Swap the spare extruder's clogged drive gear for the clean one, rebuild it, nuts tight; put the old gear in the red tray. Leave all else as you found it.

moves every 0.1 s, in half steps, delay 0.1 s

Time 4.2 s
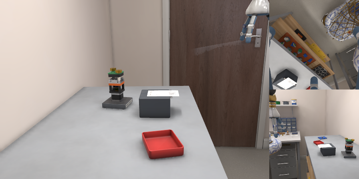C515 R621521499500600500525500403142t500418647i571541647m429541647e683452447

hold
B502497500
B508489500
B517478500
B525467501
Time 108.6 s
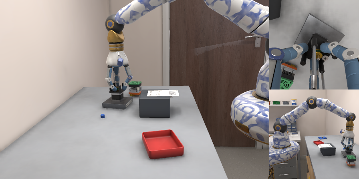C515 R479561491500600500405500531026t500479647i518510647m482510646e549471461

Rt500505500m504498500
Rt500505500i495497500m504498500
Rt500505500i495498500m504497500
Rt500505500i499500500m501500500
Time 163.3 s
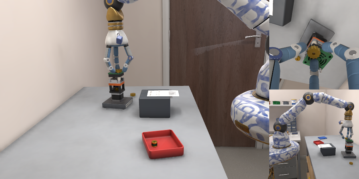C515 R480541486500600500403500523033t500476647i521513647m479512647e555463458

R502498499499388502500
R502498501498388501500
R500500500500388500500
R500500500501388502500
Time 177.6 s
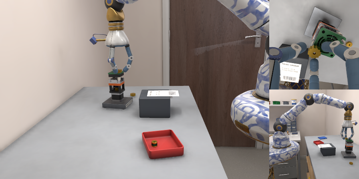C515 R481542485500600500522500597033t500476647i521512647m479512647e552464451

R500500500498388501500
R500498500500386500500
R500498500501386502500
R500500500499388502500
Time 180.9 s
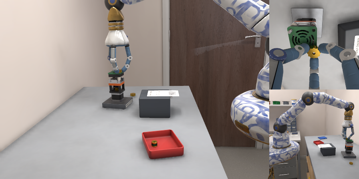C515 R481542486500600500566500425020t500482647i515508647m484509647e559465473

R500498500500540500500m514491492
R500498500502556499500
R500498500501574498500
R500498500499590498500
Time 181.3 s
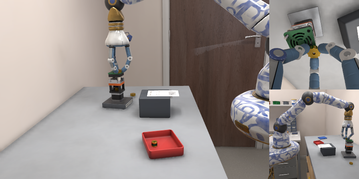C515 R481542485500600500537500407019t500482646i515508647m485509647e558465470

R500500500500602500500
R500498500502608499500
R500498500501610498500
R500500500499612498500
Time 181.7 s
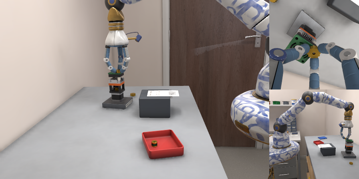C515 R480542485500600500463500407019t500482646i515508647m485509647e557464466

R500500500499612498500
R500498500501612498500
R500500500501612498500
R502500499502612499500i485494492m513490493
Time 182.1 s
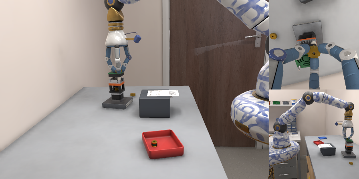C515 R480542486500600500407500464019t500482646i515508647m485509646e556463462

R502498499502612499500
R500498500499612498500
R500500500499612498500
R502500499502612499500
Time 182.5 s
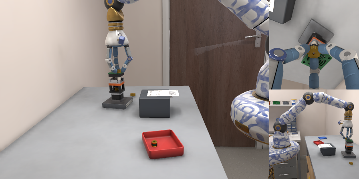C515 R480542486500600500411500545019t500482646i514508647m484509647e554463457

R502500499502612499500
R502498499500612500500
R500498500499612498500e495502489
R502500499499612498500
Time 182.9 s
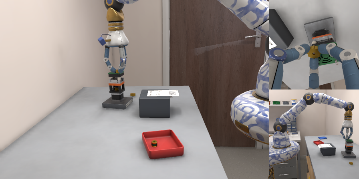C515 R480542486500600500473500596019t500482646i515509647m484509647e553464454

R502500499502612499500
R501498498502612499500
R499498498500612500500
R499500498500610500500
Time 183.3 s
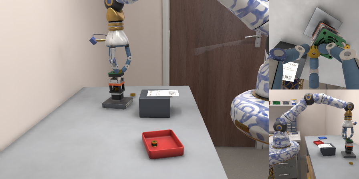C515 R481542486500600500553500585019t500482646i515509647m485509647e551464450

R499500498502602499500
R499498498501590498500
R499498498500568500500
R499500498500546500500
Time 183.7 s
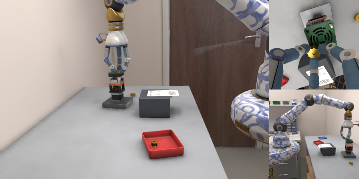C515 R481542486500600500595500530019t500483646i515509647m485509647e550465446

R499498498500524500500
R499498498500508500500
hold
hold
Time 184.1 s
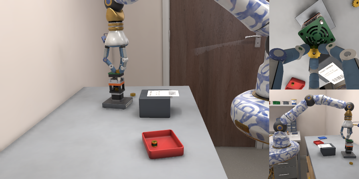C515 R481542486500600500599500514019t500483646i515509647m485509647e549466446

Rt500505498i493496497m507495497
R499498498500496500500t500499500i499500500m501500500
R499498498500492500500i501500500m499500500
R499500498500486500500t500499500i501501500m498500500
R500500500500466500500t500498499i501501499m498501499
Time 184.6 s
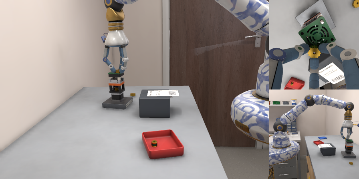C515 R481542485500600500598500518022t500481647i517510648m484510647e550466446

R500500500500444500500t500497500i501501499m498501500
R500500500500424500500t500495500i505502499m496503500
R500500500498408501500
R500500500498394501500i503501500
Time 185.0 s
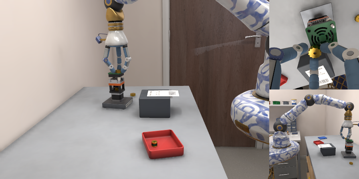C515 R480542485500600500580500560030t500477646i520512646m481511647e551465448

R502500501499386502500
R502498501499384502500
R500498500500384500500
R500500500500384500500
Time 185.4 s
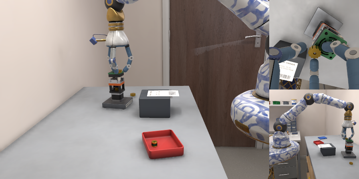C515 R481542485500600500510500600033t500476646i522512647m479513647e553463453

R500500500498384501500
R501498502498384501500
R501500502499384502500
R500500500499384502500
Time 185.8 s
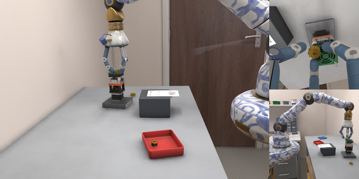C515 R481542485500600500439500579033t500476646i522512647m479513647e554463456

R500498500500384500500
R500500500500384500500
R500500500498382501500
R502500499499384502500
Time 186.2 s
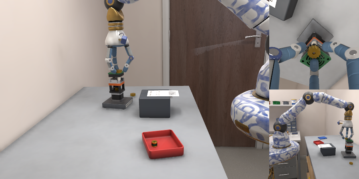C515 R480542485500600500400500494033t500476646i522512647m479513647e556463461

R502500499499384502500
R500498500500384500500
R500500500500384500500
R500500500499384502500
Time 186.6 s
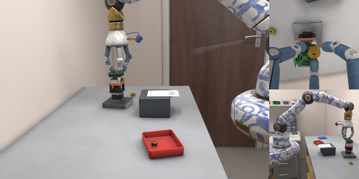C515 R481542485500600500440500420033t500476646i522512647m479513647e557463466

R500500500499384502500
R500500500499384502500
R500500500500384500500
R500498500501394502500
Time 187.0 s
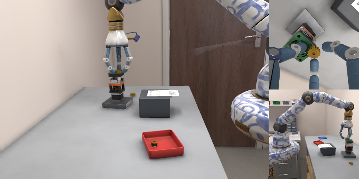C515 R481542485500600500521500402033t500476646i522512647m479513647e558464470

R500498500499408502500
R502500499498428501500
R500500500500450500500
R500500500500474500500
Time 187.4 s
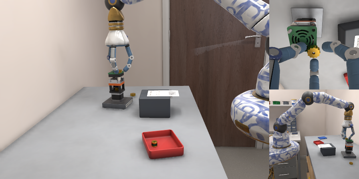C515 R481542486500600500571500430033t500476646i522512647m479513647e559465473

hold
hold
hold
Rt500502500i498499500m503498499
Rt500505500i496498500m505497499
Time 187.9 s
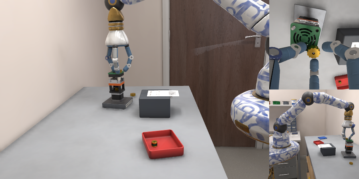C515 R481542486500600500579500438033t500476646i522512647m479513647e559465473

Ri496498500
Rt500505500i496498500m504497500
Rt500505500i496498500m504498500
Rt500499500i496498500m499500500
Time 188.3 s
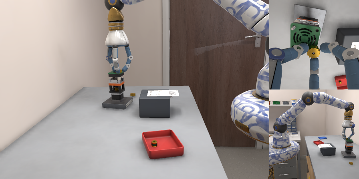C515 R481542486500600500579500438023t500481647i517510647m483510647e559465473

Rt500499500i496497500
Rt500503499i498499499m503498499
Rt500508497i493496496m509495496
Rt500510496i490495494m512493495
R499500498500502500500
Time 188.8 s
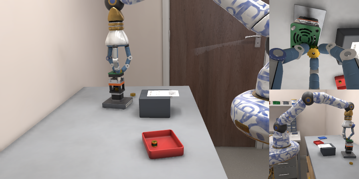C515 R481542486500600500579500438020t500482647i515508646m484510646e559465473

R499498498500518500500
R500498500500538500500e502500499
R500500500500558500500m509494495
R500500500502576499500
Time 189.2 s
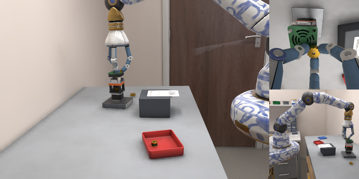C515 R481542486500600500560500420019t500482646i515508646m485510646e559465473

R499500498501592498500i490495495m510493494
R500498500499604498500t500510496i489494494m511492494
R500498500499610498500t500511495i487493493m512491493
R500500500501612498500t500512495i486493493m513491493
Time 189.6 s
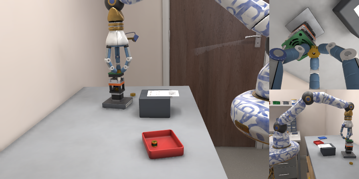C515 R481542485500600500491500400019t500482646i515508646m485510646e558464469

R500500500502612499500
R500498500502612499500t500511495
R500498500499610498500
R500500500499610498500
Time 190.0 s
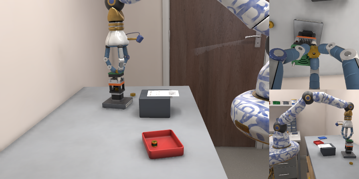C515 R481542485500600500420500439019t500482646i515508646m485510646e557463464

R500500500501612498500
R500498500501612498500
R500500500502610499500
R502500499500610500500
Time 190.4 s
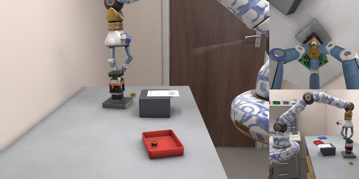C515 R480542485500600500401500517019t500482646i515508646m485510646e555463459

R502498499500612500500
R502500499499612498500
R502500499501612498500
R500498500501610498500i487495493m513490492
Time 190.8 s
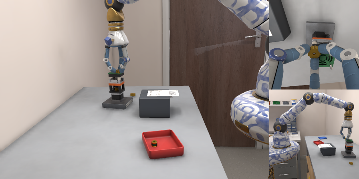C515 R481542486500600500446500584019t500483646i515508646m485510646e554463455

R500498500500610500500
R502500499500612500500i486495493m513489493
R502498499502612499500
R499498498501610498500
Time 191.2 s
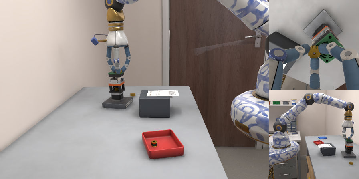C515 R481542486500600500525500597019t500483646i515508646m486510646e552464451

R499500498500598500500
R499500498500584500500
R502498499502568499500
R500498500502556499500t501510496i487496495m511490494
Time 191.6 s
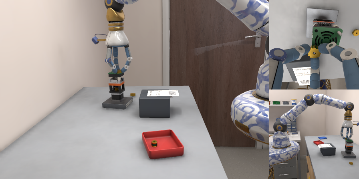C515 R481542486500600500578500563019t500483646i516508646m486510646e550465447

R500498500500546500500t501511495i485495493m512489492
R500500500500538500500t501510495m510490493
R500500500500528500500t501511495i484495492m511488492
R500498500500520500500t501511495
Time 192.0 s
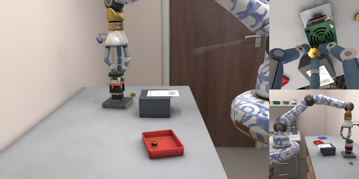C515 R481542486500600500592500540019t500483646i516508646m486511646e550465446

Rt501511495i484495493m511488493
Rt501511495
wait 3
Rt501511495
Rt501511495i484496492
Rt501511495
Rt501511495m511487492
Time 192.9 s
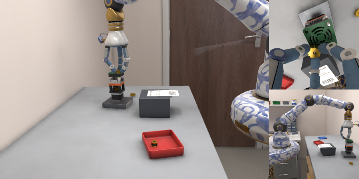C515 R481542486500600500594500535019t500483646i516509646m486511646e550466446

Rt501511495i484496493
R500498500500502500500t501511495
Rt501508497i488497495m509491495
R500498500500500500500t500503499i496499499m503497499
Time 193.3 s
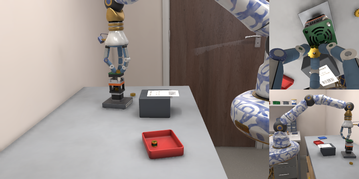C515 R481542486500600500594500534019t500483646i515509646m486510646e550466446

Rt500499500i501500500m499500500
Ri501501500m499500500
R500496500t500498499i501501499m498500499
R502488499t500498499i501501499m498501499
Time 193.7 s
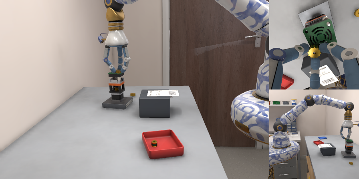C515 R481541486500600500594500535023t500481647i517510647m484511647e550466446

R502480499t500495500i504502500m496502500
R500478500500496500500m496501500
R501480502500490500500
R503480512500474500500i501501500m498500500
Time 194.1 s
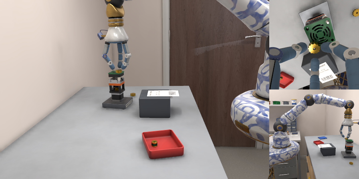C515 R481537486500600500593500538031t500476647i521512647m480512646e551465446

R507480523500456500500
R511486545498438501500
R515494560498424501500
R518498570500418500500
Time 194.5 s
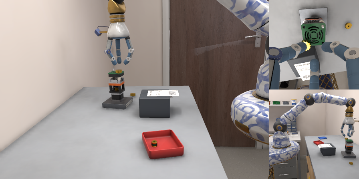C515 R482534492500600500574500567032t500476647i521512647m479513646e552464450

R521498573500416500500
R522500575498414501500
R520502575499414502500
R518510568501412502500
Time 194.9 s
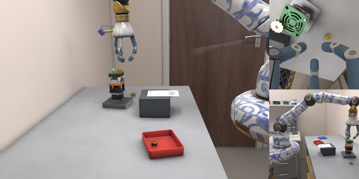C515 R487534510500600499512501599032t500476647i521512647m479513646e553467464

R517518560501410502500
R515530552501406502500
R513542544500406500500
R510550535500406500500
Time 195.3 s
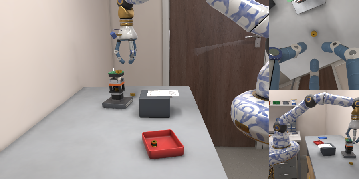C515 R490541521500600500447500585032t500476647i521512647m479513646e554471473

R507558525501406502500
R505562517501410502500
R503566510501414502500
R502562506500428500500
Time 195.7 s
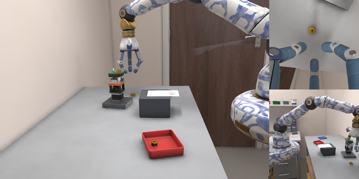C515 R491552525500600500409500540032t500476647i521512647m479513646e554474477

R502552501500444500500
R500538500501466502500
R500526500501484502500
R500514500500494500500
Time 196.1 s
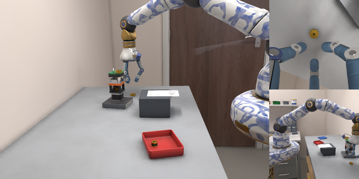C515 R491563526500600500400500505032t500476647i521512647m479513646e554477481

hold
R499500498
hold
R502500499
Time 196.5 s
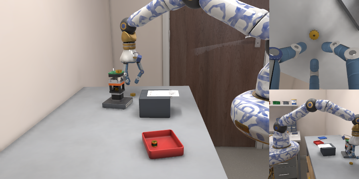C515 R491564526500600500400500504032t500476647i521512647m479513646e554478481

R503506497
R504516491
R506532486
R508544483
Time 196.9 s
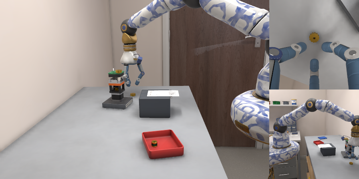C515 R492567524500600500400500504032t500476647i521512647m479513646e554477480

R507546488e500506506
R503540495
R502530499
R500520500
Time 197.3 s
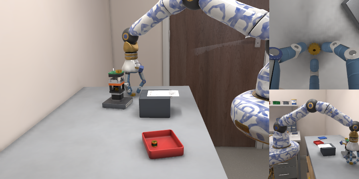C515 R493576523500600500400500504032t500476647i521512647m479513646e553479481

R500510500
hold
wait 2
Rt500505500i496497500m503497500
hold
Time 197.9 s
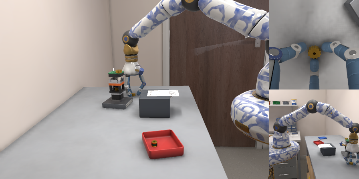C515 R493577523500600500400500504032t500476647i521512647m479513646e553480482

Rt500505500i496498500m504497500
Rt500505500i495498500m504498500
Rt500505500i495498500m504498500
Rt500501500i499499500m501500500
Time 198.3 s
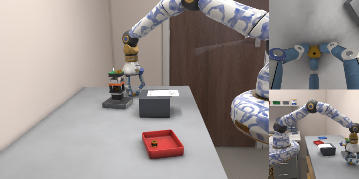C515 R493577523500600500400500504022t500482647i516510647m483510647e553480482

Rt500504498i494496497m506496497
Rt500508495i489493493m511493493
Rt500511494i486492492m514492492
hold
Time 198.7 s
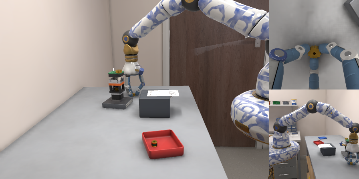C515 R493577523500600500400500504019t500483646i515509646m484509646e553480482

R500494500
R500484500
R500466500
R500448500
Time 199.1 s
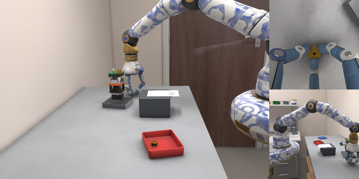C515 R493575523500600500400500504019t500483646i515509646m484509646e554478481

R500436500500492500500
R500434500500476500500
R498432501500454500500
R498434501500434500500
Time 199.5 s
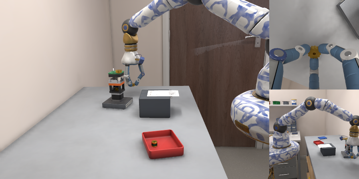C515 R493562523500600500400500492019t500483646i515509646m484509646e557473480

R499436496498420501500
R497436497498414501500
R494438493500410500500
R491442490500408500500
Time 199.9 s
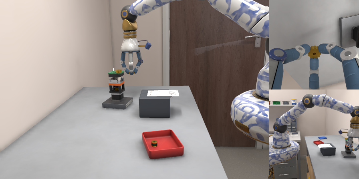C515 R492548522500600500422500438019t500483646i515509646m484509646e560470481

R489446484501406502500
R486450481499406502500m512492494
R482456474498406501500
R475464470500406500500
